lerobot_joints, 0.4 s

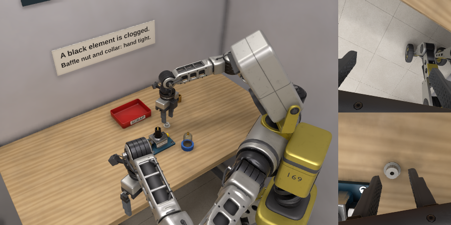R joints 94 23 -101 75 -84 82 -125, 525 -112 46, 0 0 -100, -7 -100 0, 42. L joints 20 99 1 121 109 -103 25, 300 384 195, 0 0 -100, -11 -99 0, 110. Torso joints 366. Base. Camera -87 854 1047, 40 -65 -65, -85 -53 1
{"right_j1.pos": 93.5, "right_j2.pos": 23.2, "right_j3.pos": -100.6, "right_j4.pos": 75.0, "right_j5.pos": -84.3, "right_j6.pos": 82.1, "right_j7.pos": -125.0, "right_grip.pos": 38, "left_j1.pos": 19.7, "left_j2.pos": 99.0, "left_j3.pos": 1.4, "left_j4.pos": 121.2, "left_j5.pos": 108.8, "left_j6.pos": -103.3, "left_j7.pos": 25.5, "left_grip.pos": 100, "t1.pos": 365.9, "forward.pos": 0.0, "left.pos": 0.0, "turn_left.pos": 0.0}

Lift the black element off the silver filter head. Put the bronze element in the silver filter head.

{"right_j1.pos": 95.5, "right_j2.pos": 27.9, "right_j3.pos": -100.3, "right_j4.pos": 75.4, "right_j5.pos": -83.1, "right_j6.pos": 83.9, "right_j7.pos": -120.1, "right_grip.pos": 40, "left_j1.pos": 35.9, "left_j2.pos": 109.3, "left_j3.pos": -25.1, "left_j4.pos": 131.2, "left_j5.pos": 109.7, "left_j6.pos": -89.0, "left_j7.pos": 20.2, "left_grip.pos": 100, "t1.pos": 366.1, "forward.pos": 0.0, "left.pos": 0.0, "turn_left.pos": 0.0}
